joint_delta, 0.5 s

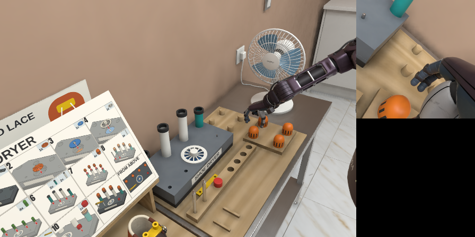R joints 80 98 -113 114 34 -39 73, 364 -456 99, 0 0 -100, 91 -42 0, 51, tips 13 7 105, 20 72 105, 5 71 105, -9 34 55, -18 32 50. Torso joints 713. Base. Camera 322 514 794, 30 -77 -57, -95 -31 -8

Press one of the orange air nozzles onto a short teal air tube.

R493483483483472513537499t500500500i500501500m500500500r500501499l500500500 B500500500
